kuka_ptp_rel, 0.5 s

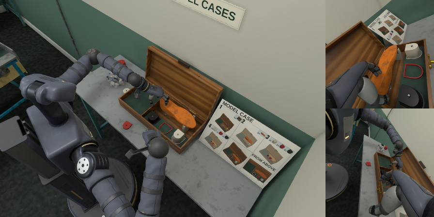R joints 121 92 -85 129 130 -84 -24, 310 -280 271, 0 0 -100, 34 94 0, 76, tips 15 1 125, 21 92 126, 4 93 126, -12 93 122, -27 92 108. L joints 92 29 -91 105 61 -54 50, 551 -28 139, 8 -13 -99, -79 59 -14, 62, tips 15 -8 124, 24 -85 125, 7 -85 125, -10 -40 66, -21 -40 59. Torso joints 607. Base. Camera 114 -636 1122, 36 47 -81, 80 -60 0

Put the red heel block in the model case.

R: PTP_REL {A1 0.02, A2 -0.05, A3 0.03, A4 -0.03, A5 0.03, A6 -0.03, A7 0.04}
L: PTP_REL {A1 1.33, A2 11.81, A3 -0.88, A4 7.79, A5 -5.17, A6 -9.47, A7 15.74}
